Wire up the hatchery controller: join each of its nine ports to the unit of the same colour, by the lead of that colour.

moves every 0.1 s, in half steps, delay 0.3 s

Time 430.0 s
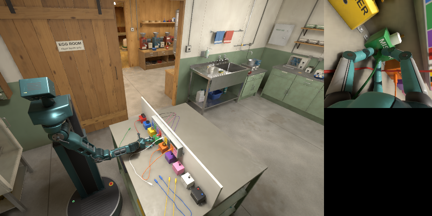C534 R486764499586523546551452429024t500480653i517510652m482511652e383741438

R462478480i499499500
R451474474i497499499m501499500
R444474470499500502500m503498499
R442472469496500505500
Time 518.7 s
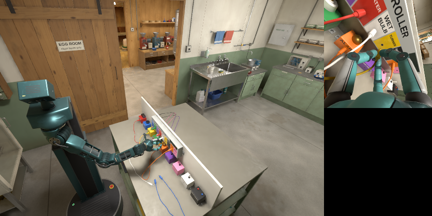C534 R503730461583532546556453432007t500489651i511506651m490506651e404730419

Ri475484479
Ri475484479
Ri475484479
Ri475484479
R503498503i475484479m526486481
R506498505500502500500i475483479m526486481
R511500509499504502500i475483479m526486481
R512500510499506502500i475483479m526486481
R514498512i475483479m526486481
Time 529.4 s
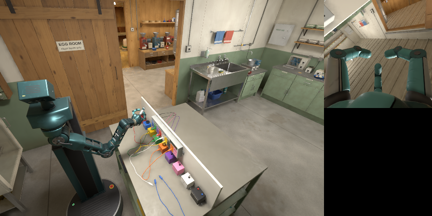C534 R463680513528483595443418502035t500474637i522513636m477513636e402727443

R483474533485488474500
R486480525488490480500
R490486515492494488500
R495494506497498495500
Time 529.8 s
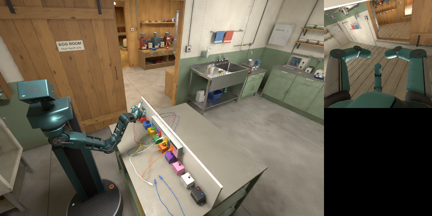C534 R459674521515491599426432505035t500474637i522513636m477513636e405721448

hold
hold
B502500500
B507500500
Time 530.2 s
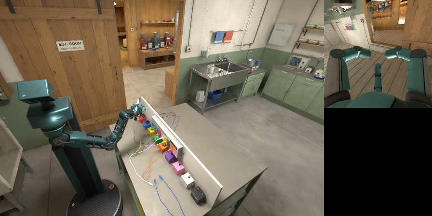C534 R457672524510495599421439505035t500474637i522513636m477513636e406719450

R501500498 B514500500
B522500500
B531500500
B538500499
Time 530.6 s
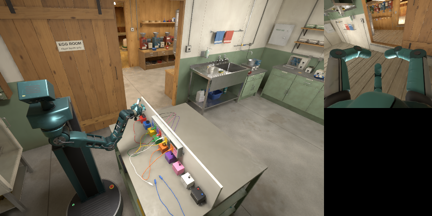C534 R457672523510495599421439505035t500474637i522513636m477513636e406720449

B544500499
B550500499
B556500500
B561500500
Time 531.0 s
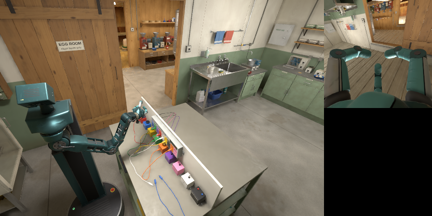C534 R464672510511494599421439505035t500474637i522513636m477513636e415720434

B565500500
B568500500
B570500500
B572500500
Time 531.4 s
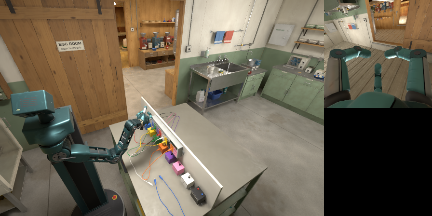C534 R476672489511494599421439505035t500474637i522513636m477513636e427720412

B573500500
B573500500
B572500500
B571500499
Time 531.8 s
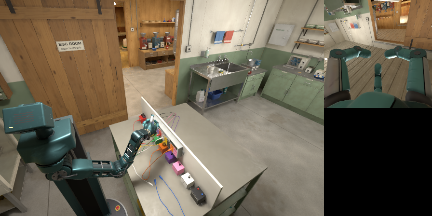C534 R491672463511494599421439505035t500474637i522513636m477513636e441720385

B568500499
B564500500
B560500500
B556500500
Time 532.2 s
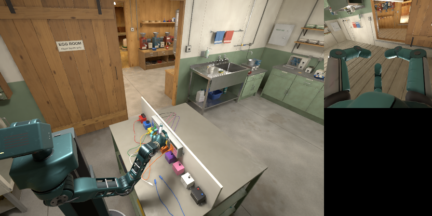C534 R506672435511494599421439505035t500474637i522513636m477513636e456720358

B550500500
B543500500
B537500500
B530500500
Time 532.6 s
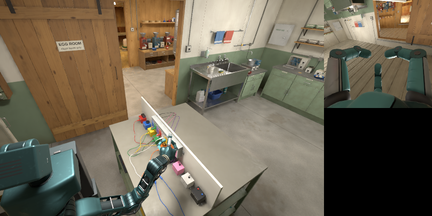C534 R518672413511494599421439505035t500474637i522513636m477513636e468720337

B522500500
B514500500
B507500500
hold
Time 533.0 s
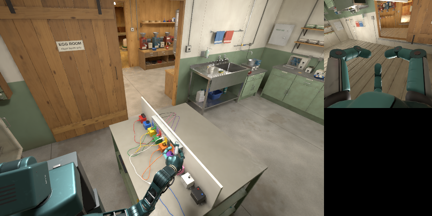C534 R525672400511494599421439505035t500474637i522513636m477513636e474720326

hold
hold
hold
hold
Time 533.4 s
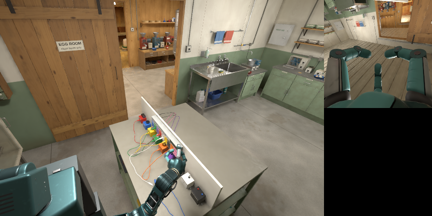C534 R526672398511494599421439505035t500474637i522513636m477513636e475720324

R497508500495496496500
R493520505489492491500
R490532505482486487500
R488538505479482485500
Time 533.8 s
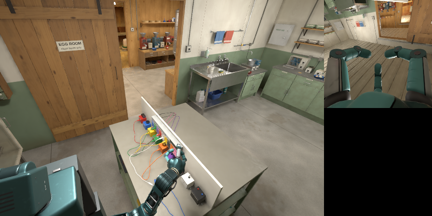C534 R526672398510495599421439505035t500474637i522513636m477513636e475720324

R486542507476480482500
R487546510474480481500
R487546510474480481500
R485546508473478482500
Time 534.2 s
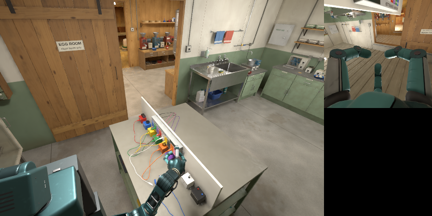C534 R524679399500507600415448503035t500474637i522513636m477513636e475719324

R485546508473478482500
R485546508474480481500
R485546508474480481500
R484546510474480481500
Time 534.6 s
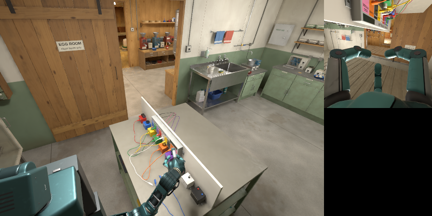C534 R520690401487527595408460498035t500474637i522513636m477513636e475718325

R485544511474480481500
R485546511474480481500
R484544510474480481500
R485546508474480481500
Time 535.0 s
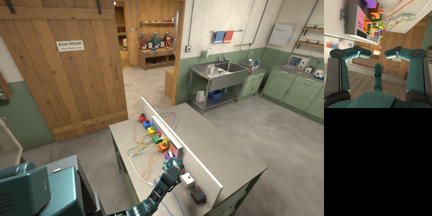C534 R517700403478546586404473491035t500474637i522513636m477513636e474717328

R484546510474480481500
R484546510474480481500
R482546511474480481500
R484546510474480481500
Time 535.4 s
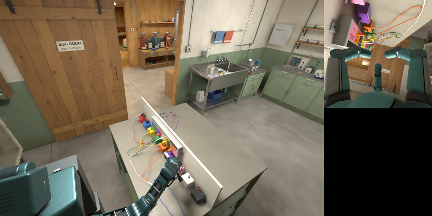C534 R514711404474565572403484480035t500474637i522513636m477513636e472716332

R484546510474480481500
R484546510474480481500
R484546513474480481500
R484546513474480481500
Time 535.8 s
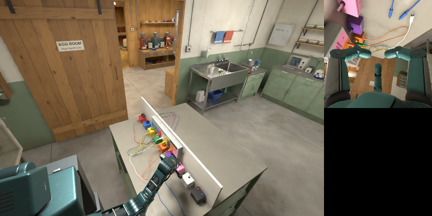C534 R510720406475579556405492469035t500474637i522513636m477513636e470716336

R482548511474480481500
R481548510474480481500
R481548510474480481500
R484546510474480481500
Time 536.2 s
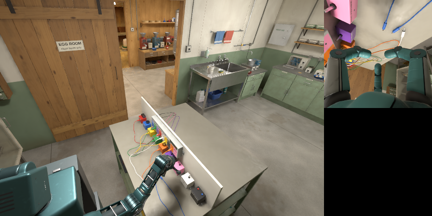C534 R507731408481592534411499454035t500474637i522513636m477513636e464716342

R484546510474480481500
R484544510476480482500
R485536508480484486500
R489526507486490488500
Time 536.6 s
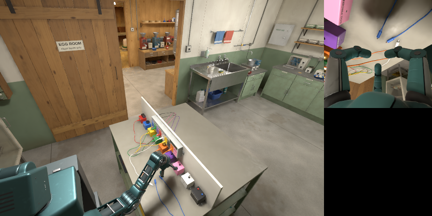C534 R503742409491599514419501441035t500474637i522513636m477513636e458717346

R495514503492494494500
hold
hold
hold
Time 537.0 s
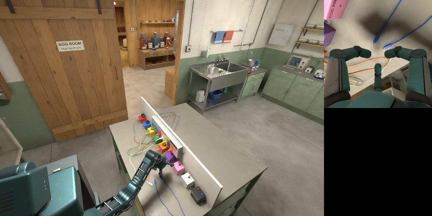C534 R501748411499600501425500434035t500474637i522513636m477513636e455718348

hold
R503512500502502501500
R507526498
R511546496500504500500
R514560496500504500500
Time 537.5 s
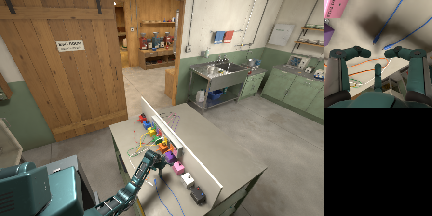C534 R501749411500600500426500433035t500474637i522513636m477513636e454718348

R514564496500504500500
R511558496501504498500
R505548497
R503538497
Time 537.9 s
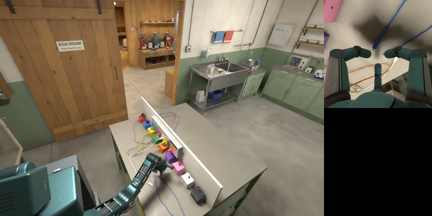C534 R504759410499600500424499435035t500474637i522513636m477513636e454720346

R503526500
R500518500
R500512500
R500510500
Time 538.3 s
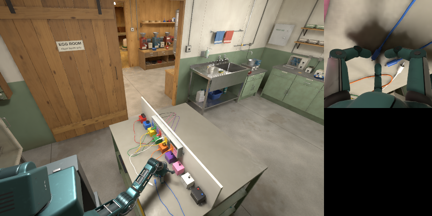C534 R505769410500600500423500436035t500474637i522513636m477513636e454722345

R500506500
hold
Ri501501500
Rt500502500i498499500m502499500
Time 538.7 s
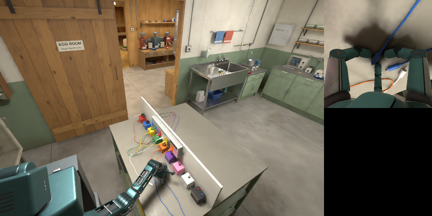C534 R505771410500600501423501436035t500474636i522513636m477513636e454722344

Rt500504500i496498500m504498500
R498502499t500505500
Ri496498500m504498500
Rt500503500i496498500m504498500
Rt500503500m504498500
Rt500503500i496498500m504498500
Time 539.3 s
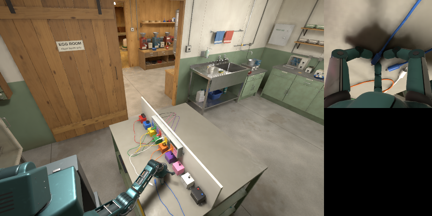C534 R505771410500600501423501436027t500478636i519511636m481511636e454722344

Rt500503501i496498501m504498501
Rt500504501m504498501
Rt500499500i500500501m500500501
Rt500501498i498499498m502499498
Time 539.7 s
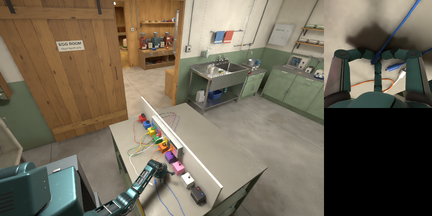C534 R505771410500600501423501436019t500482636i515509636m485509636e454722344

Rt500503497i495497496m505497496
hold
hold
Ri497498498m502499499
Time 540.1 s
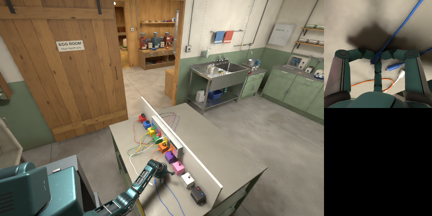C534 R505771410500600501423501436016t500482636i514508636m486508636e454722344

Rt500503499i498499499m500499500
hold
R500502500i498498499
Ri498498499
hold
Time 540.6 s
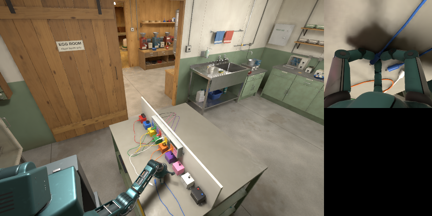C534 R505771410500600501423501436014t500482636i513507635m488507635e453722344

Ri497497498m501499499
Rt500504498i497497498m502498499
Ri497497498m502498499
Ri497497498m502498499
Ri497497498m502498499
R500500500i497496498m501498499
R500494500i497496498m501498499
R500488500t500503499i498497498m501499500
R502482501i499497498m500499500
R500478500i499497499m500499500
R498474499i499497498m500499499
R498470499i499497498m500499499
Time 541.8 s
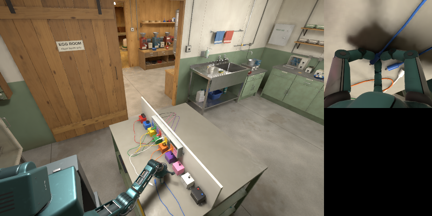C534 R505770410500600500423500436014t500482636i512507636m488507636e454722345

R495456496i499497498m500499499
R492440491i499497499m500499500
R487424484502502501500i499497499m500499500
R488416480505502504500t500504498i498497499m500498500
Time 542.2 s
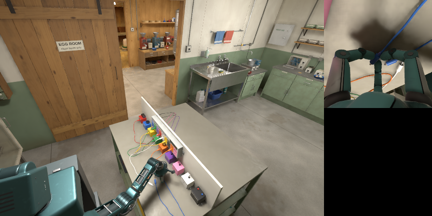C534 R505764409500600501423501436014t500482636i513507635m488507635e454721345

R495408478512504505500i498496498m501498500
R502400476519508508500t500504497i497496497m501498499
R508396475523510509500i497496497m502497498
R514392475526512509500i497496497m501498498
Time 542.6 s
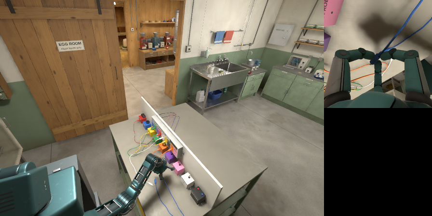C534 R502748406499600504422502437014t500483636i513507636m488507636e455721345

R514390475528512511500t500504498i497496498m501498499
R514392475529510512500i497496498m501498500
R514390475529510512500i497496498m501498500
R514390475528512511500i497496497m501498499
